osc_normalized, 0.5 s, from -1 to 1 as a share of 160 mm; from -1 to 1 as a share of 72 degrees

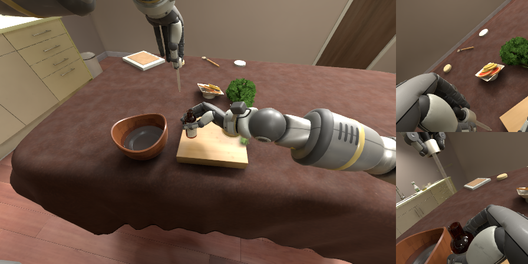R 575 64 104, -22 89 -39, 97 25 3, 12, tips 13 22 104, 17 47 105, 4 47 106, -11 53 101, -24 52 92. L 631 81 245, 1 -1 -100, -100 0 -1, 17, tips 13 -23 104, 17 -52 105, 3 -53 105, -10 -48 102, -23 -49 92. Camera 287 6 384, 67 5 -74, 8 -100 0

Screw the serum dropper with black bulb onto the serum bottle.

[0.000, 0.002, 0.000, 0.000, 0.000, 0.000, 1.00, 0.000, 0.000, 0.000, 0.000, 0.000, 0.000, 0.000, 0.000, 0.000, 0.000, 0.000, 0.000, 0.001, -0.006, -0.002, -0.327, -0.171, -0.066, 0.000, 0.000, 0.000, 0.95, -0.003, -0.006, -0.001, 0.000, 0.000, 0.000, 0.000, 0.000, 0.000, 0.000, 0.000, 0.000, 0.000, 0.000, 0.000]
